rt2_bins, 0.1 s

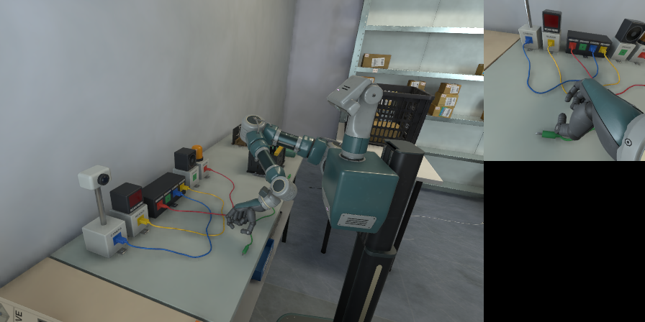R 399 80 48, 23 43 -88, 88 -47 0, 15, tips 17 26 106, 17 68 108, 6 43 74, -10 41 66, -21 39 59. Base. Camera 326 812 630, 9 -92 -39, -99 -12 5

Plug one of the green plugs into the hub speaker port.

0 119 132 123 128 128 139 214 128 128 128 128 128 128 128 128 128 128 128 128 128 128 128 128 128 128
